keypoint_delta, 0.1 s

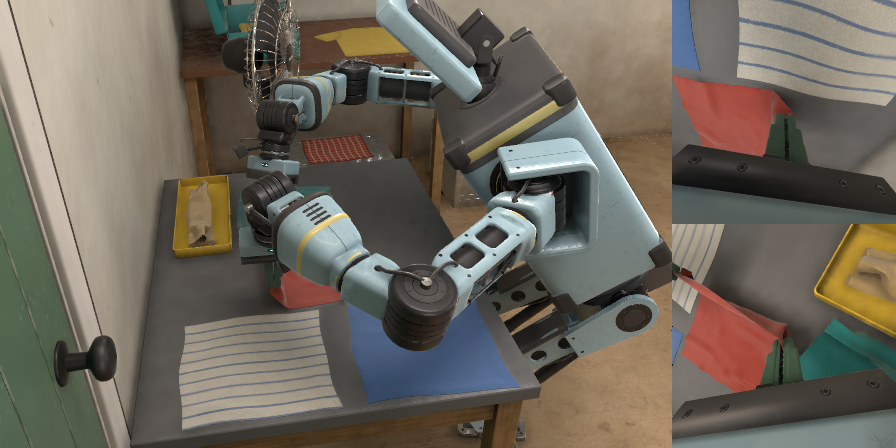R -159 713 1187, -13 91 -40, -78 16 61, 2. L -129 720 964, -5 97 23, -99 -2 -14, 2. Base. Camera 1554, -1 53 85, 100 2 0

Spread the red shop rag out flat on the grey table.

R483516495495501502489501509 L478516502500504487509503488 B500500500
